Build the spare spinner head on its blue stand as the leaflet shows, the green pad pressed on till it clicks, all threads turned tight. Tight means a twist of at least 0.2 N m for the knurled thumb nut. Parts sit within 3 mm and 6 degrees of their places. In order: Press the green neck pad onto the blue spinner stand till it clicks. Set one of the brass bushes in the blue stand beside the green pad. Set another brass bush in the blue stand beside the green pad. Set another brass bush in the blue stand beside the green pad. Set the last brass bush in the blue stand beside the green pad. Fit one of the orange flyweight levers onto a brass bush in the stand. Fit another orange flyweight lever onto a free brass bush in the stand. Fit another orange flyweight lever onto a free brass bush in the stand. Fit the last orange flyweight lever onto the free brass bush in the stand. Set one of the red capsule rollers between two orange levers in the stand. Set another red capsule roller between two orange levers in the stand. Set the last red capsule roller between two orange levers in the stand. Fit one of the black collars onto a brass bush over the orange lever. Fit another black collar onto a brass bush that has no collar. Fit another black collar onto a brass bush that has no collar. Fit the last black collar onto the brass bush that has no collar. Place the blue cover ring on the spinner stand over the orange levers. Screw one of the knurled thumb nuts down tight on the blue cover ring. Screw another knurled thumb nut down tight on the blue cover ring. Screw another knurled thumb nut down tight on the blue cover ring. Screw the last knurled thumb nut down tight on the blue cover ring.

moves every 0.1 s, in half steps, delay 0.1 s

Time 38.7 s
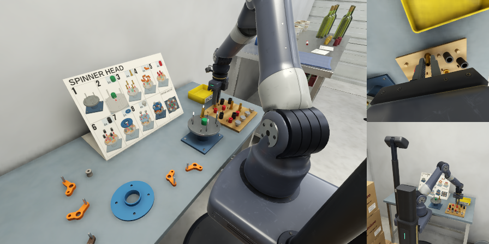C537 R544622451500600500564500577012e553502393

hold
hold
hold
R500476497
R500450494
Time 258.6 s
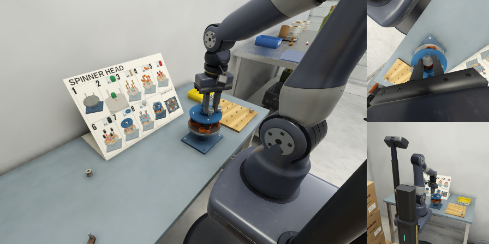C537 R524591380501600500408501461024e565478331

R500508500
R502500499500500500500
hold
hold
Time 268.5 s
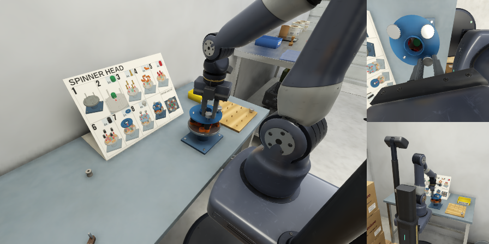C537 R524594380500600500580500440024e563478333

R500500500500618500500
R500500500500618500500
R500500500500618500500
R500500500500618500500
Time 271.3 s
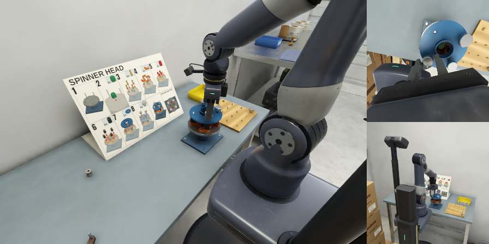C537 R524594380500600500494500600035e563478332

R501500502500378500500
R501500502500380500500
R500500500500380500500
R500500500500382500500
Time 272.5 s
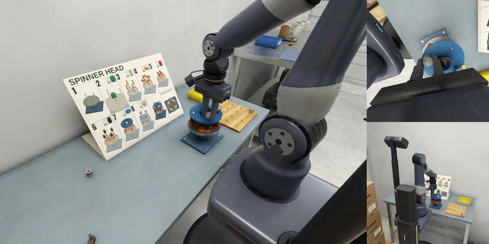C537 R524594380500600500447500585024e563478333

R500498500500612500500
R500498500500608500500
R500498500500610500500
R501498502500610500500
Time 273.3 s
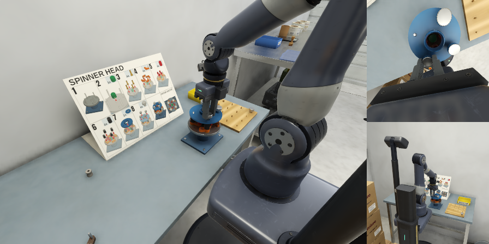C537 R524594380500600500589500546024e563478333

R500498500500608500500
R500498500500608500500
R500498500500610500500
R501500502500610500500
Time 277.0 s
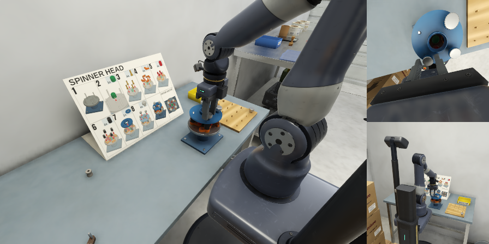C537 R524594380500600500547500588035e563478332

R501500502500382500500
R501498502500380500500
R501498502500380500500
R500500500500380500500
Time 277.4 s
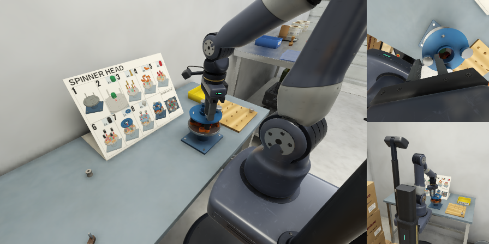C537 R524594380500600500461500592035e563478332

R500500500500382500500
R500500500500380500500
R501500502500380500500
R501502502500396500465
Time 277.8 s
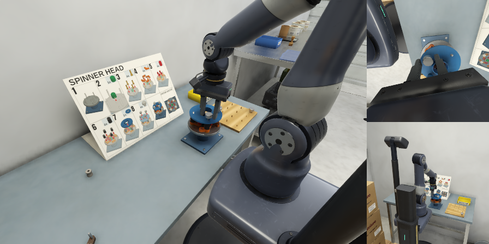C537 R524594380501600500404501528035e563478333

R500500500500480500500
R500500500500568500500
R501498502500610500500
R500498500500620500500
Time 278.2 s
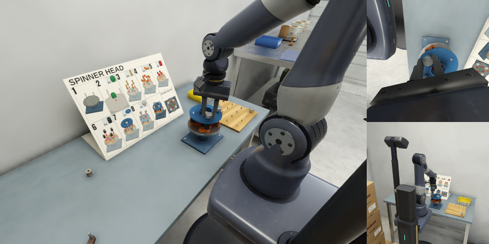C537 R524594380501600499414501552024e563478333

R500498500500622500500
R500498500500618500500
R502498499500620500500
R502498499500622500500
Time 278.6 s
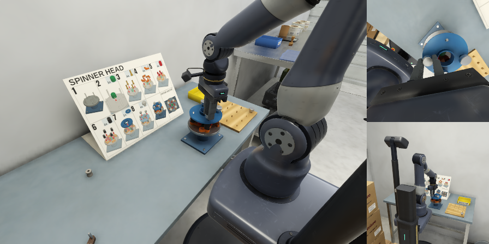C537 R524594380500600500486501599024e563478333

R502498499500622500500
R502498499500618500500
R502498499500618500500
R502498499500618500500
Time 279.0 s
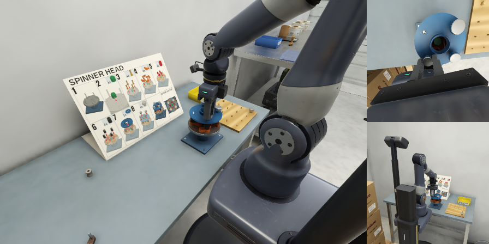C537 R524594380500600500569500573024e563478333

R502498499500620500500
R500498500499622498500
R500498500499620498500
R500498500500616500500
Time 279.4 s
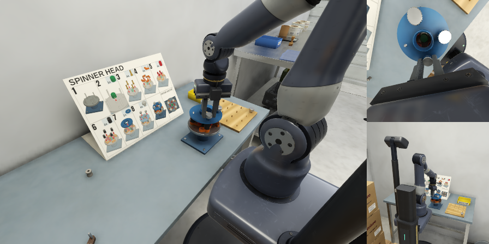C537 R524594380500600499600500492024e563478333

R499500498502620499500
R499500498502620499500
R499500498500620500500
R499500498498620501500
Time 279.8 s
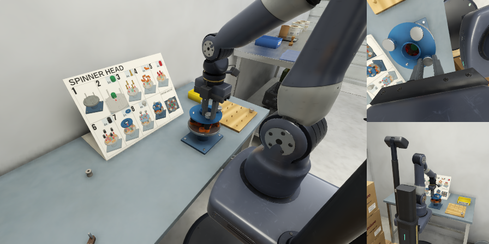C537 R524594380501600500557500418024e563478333

R500500500498622501500
R500500500500620500500
R500500500500618500500
R500500500500610500500
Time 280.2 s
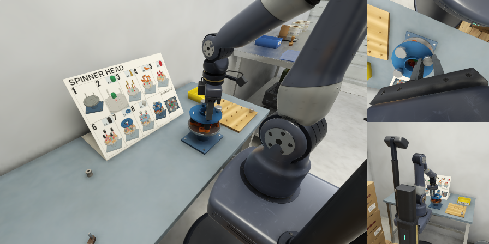C537 R524594380501600500471500404024e563478333

R500500500500570500500
R500498500500524500500
hold
hold
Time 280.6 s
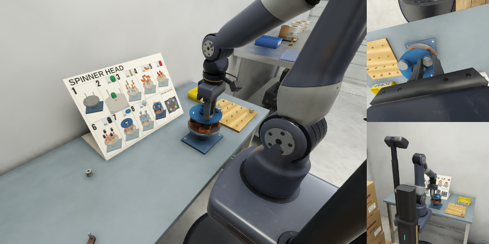C537 R524594380501600500443500418024e563478333

R500498500500450500511
R500498500500402500500
R500498500500384500500
R500500500500382500500
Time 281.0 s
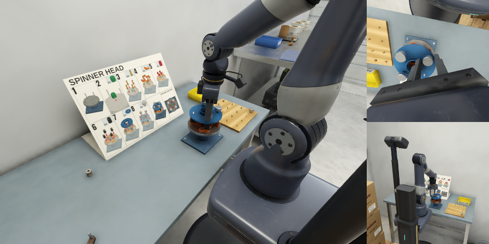C537 R524594380501600500498500400035e563478333

R500500500498382501500
R500500500498380501500
R501500502500380500500
R501500502500382500500
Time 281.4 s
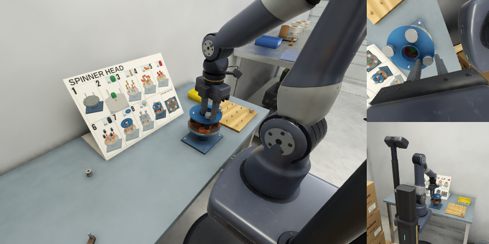C537 R524594380500600500576500435035e563478333

R502500499500382500500
R502500499500380500500
R500498500500380500500
R501498502500380500500
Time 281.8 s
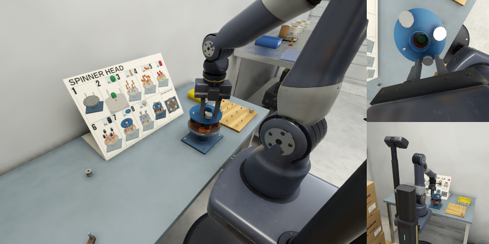C537 R524594380500600500598500518035e563478333

R501500502500380500500
R500500500500380500500
R500500500500382500500
R503500500500382500500
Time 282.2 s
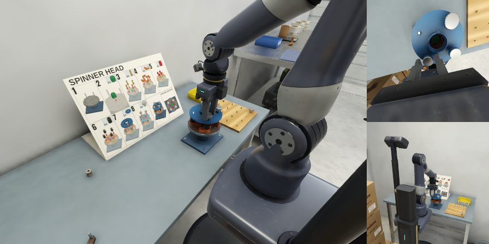C537 R524594380500600500548500588035e563478332

R503500500500380500500
R500500500500380500500
R500500500500382500500
R501500502500382500500
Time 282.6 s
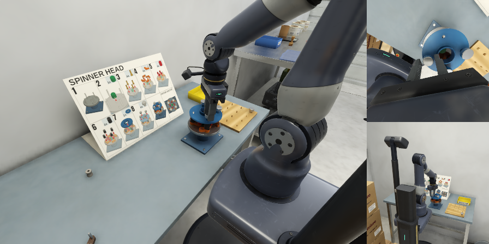C537 R524594380500600500461500592035e563478333

R501500502500382500500
R500500500502382499500
R500500500502382499500
R500500500500398500465
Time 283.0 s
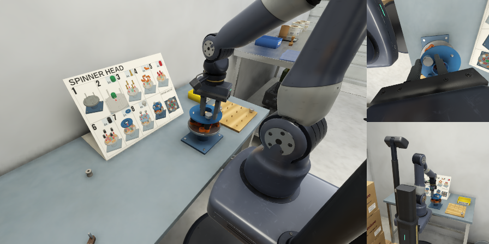C537 R524594380501600500404500527035e563478333

R501500502500478500500
R501500502500560500500
R501498502500600500500
R501498502500610500500
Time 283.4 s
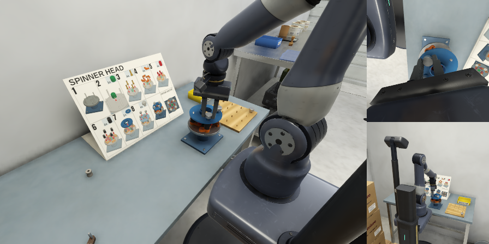C537 R524594380501600500412500548024e563478333

R501498502500610500500
R501498502500610500500
R502498499500610500500
R502498499500610500500
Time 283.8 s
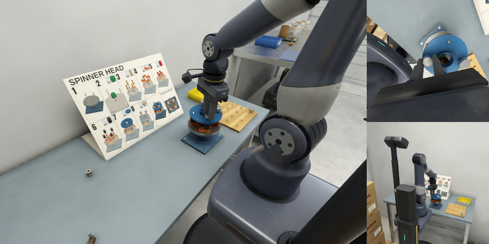C537 R524594380500600500475500597024e563478333

R502498499500612500500
R502498499500608500500
R502498499500610500500
R502498499500610500500
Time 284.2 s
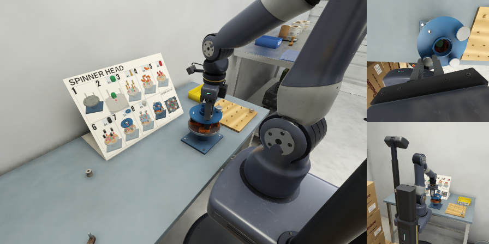C537 R524594380500600500555500584024e563478333

R502498499500608500500
R502498499500608500500
R502498499500608500500
R502498499500608500500
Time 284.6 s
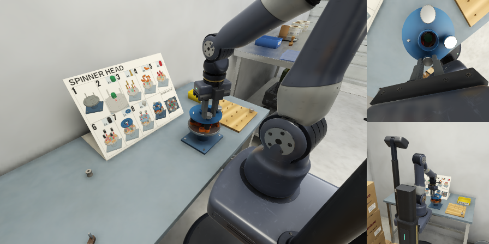C537 R524594380500600500598500519024e563478333

R499498498500612500500
R499498498500610500500
R499498498500610500500
R499498498500606500500
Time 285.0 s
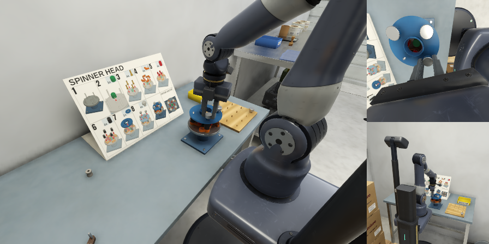C537 R524594380501600500580500441024e563478333

R499498498498598501500
R499498498498584501500
R499498498500566500500
R499498498500548500500
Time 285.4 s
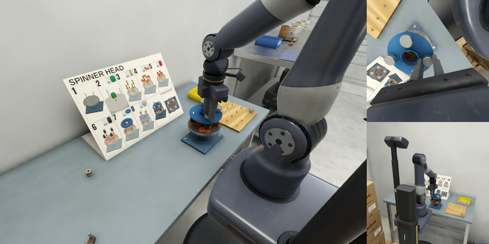C537 R524594380501600500530500405025e563478333

R500500500500528500500
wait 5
R503502500
hold
hold
R503502500500530500500
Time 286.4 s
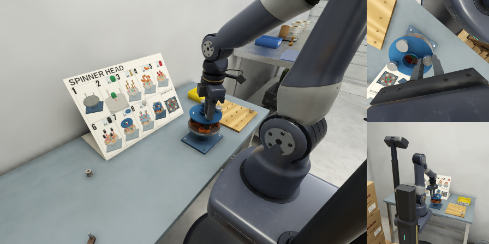C537 R524594380501600500519500402024e562478333

R503502500500554500500
R503502500500544500500
R502502499
hold
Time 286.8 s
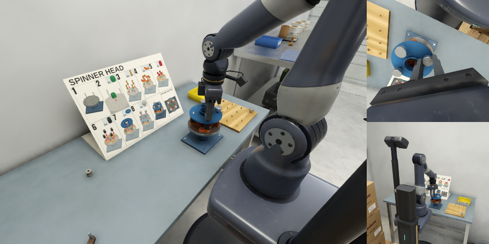C537 R524594380501600500493500400024e563478333

hold
R502502499500520500500
R502502499500534500500
R502502499500526500500
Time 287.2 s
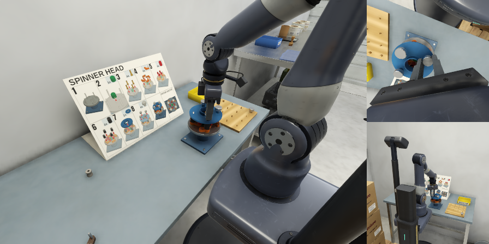C537 R524594380500600500484500401025e563478333

hold
hold
R500500500500500500500
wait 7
R500500500500500500510
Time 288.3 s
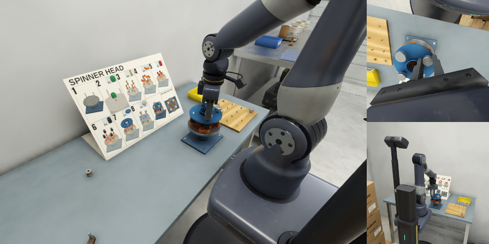C537 R524594380501600500478501403024e563478333

hold
hold
hold
hold
R504486502500494500500
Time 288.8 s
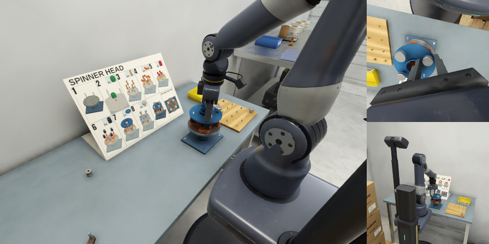C537 R524594380501600500478501403034e563478333

R507464505500482500500
R525458523500464500500
R551474548500446500500
R568498566500436500500
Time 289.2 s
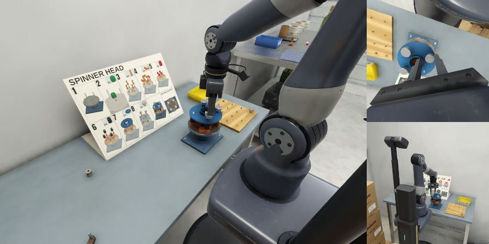C537 R528588384500600501498501400034e566478329

R575518570499432498500
R576530572499430498500
R575534573502430499500
R576534572502430499500
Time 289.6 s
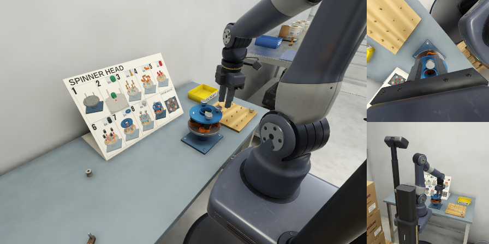C537 R544592399500600500547500412034e562478340

R576534572502430499500
R577536573502430499500
R575536573502430499500
R573534572502430499500
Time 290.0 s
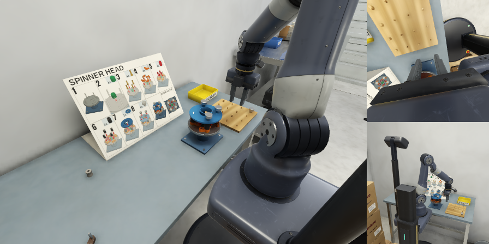C537 R560599414500600500585500447034e563481357

R575534570500430497500
R576536572500430497500
R574540569500430500500
R567544564500434500500
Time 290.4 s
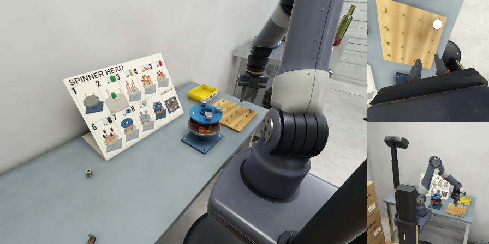C537 R576607429500600500600500496034e570488373

R556550555502440499500
R538548536502454499500
R521542519502468499500
R506528508502484499500
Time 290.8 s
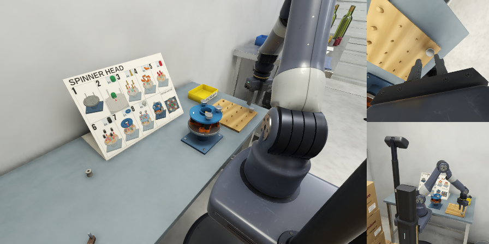C537 R587617439500600499594500535034e575496385

R501512502
hold
hold
hold
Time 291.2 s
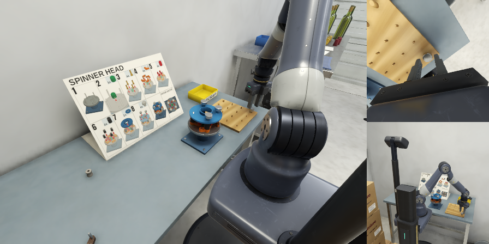C537 R588620440500600500592500539034e576497386

hold
hold
R499498498
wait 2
R499502498
R497512500
R498522501
